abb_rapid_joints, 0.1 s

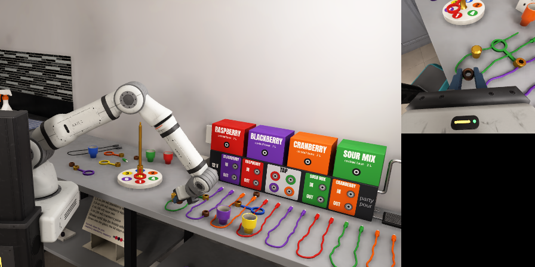R joints 96 55 88 38 76 30, 145 -513 912, 64 40 -65, 53 -85 0, 26. Torso joints 558. Base. Camera -1110 -522 1518, 97 -5 -26, -4 -100 5
MoveAbsJ [95.5,54.7,87.7,38.2,76.2,29.7], vmax, fine, tool0;
g_MoveTo 26.5;
Set_torso [557.7];
Set_base [0.0,0.0,0.0];

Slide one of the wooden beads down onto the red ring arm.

MoveAbsJ [91.9,47.6,95.3,40.7,74.5,31.1], vmax, fine, tool0;
g_MoveTo 0.3;
Set_base [-0.1,0.0,0.0];
